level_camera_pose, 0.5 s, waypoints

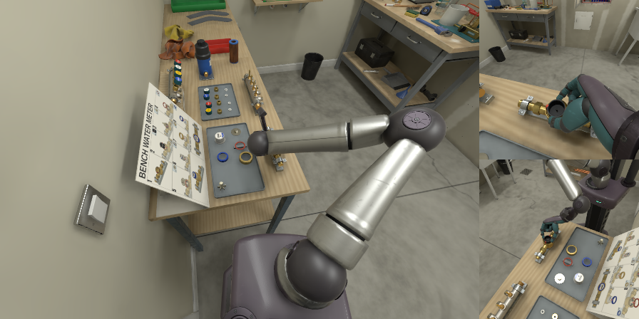R 150 609 526, -10 80 59, 99 0 17, 25, tips 14 16 125, 15 67 125, 6 45 62, -10 43 56, -22 42 51. Camera 688, 0 82 57, 100 0 0
R537652381490580559599500517025t500500500i500500500m500500500r500500500l500500500

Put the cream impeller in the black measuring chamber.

R530644372485586549596499529033t501498500i500512500m500499509r500498505l501497507
